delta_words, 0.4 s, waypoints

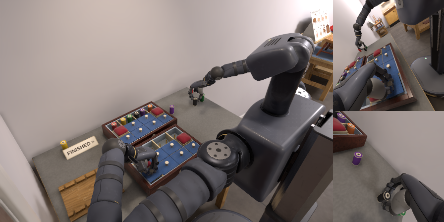R 179 726 1085, 0 100 0, -79 0 61, 25, tips 15 26 124, 23 67 125, 6 66 125, -10 40 66, -22 39 60. L -58 690 525, 12 99 -3, -67 5 -74, 3, tips 15 -37 124, 24 -58 126, 6 -52 125, -10 -42 56, -22 -42 51. Base. Camera 776, 0 60 80, 100 0 0

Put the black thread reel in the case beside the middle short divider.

R up 1 close 19t500502500i500493500m500493500r500500500l500500500 L right 4 down 4 near 1 tipleft 5 close 3t502490497i498509497m500502499r500501500l500500500 B500500500
